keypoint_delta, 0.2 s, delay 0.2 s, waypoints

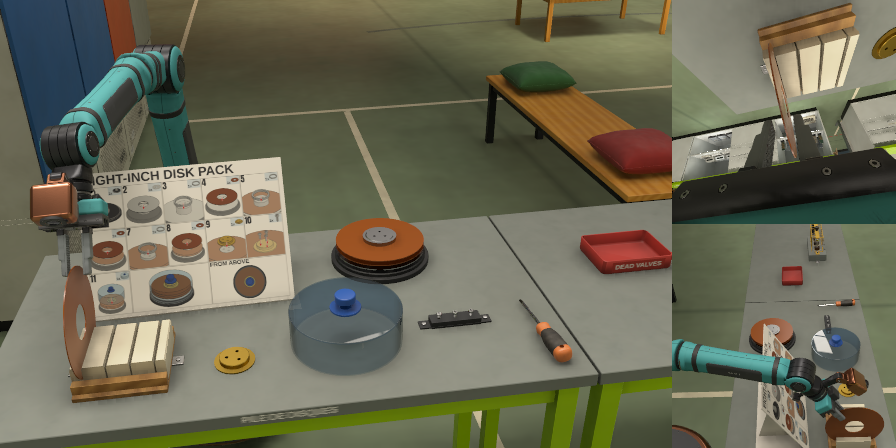R -483 626 1040, 7 82 -57, 99 0 12, 25. Base. Camera 814, -2 47 88, 100 3 0

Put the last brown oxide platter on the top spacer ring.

R499500499527500505477500499
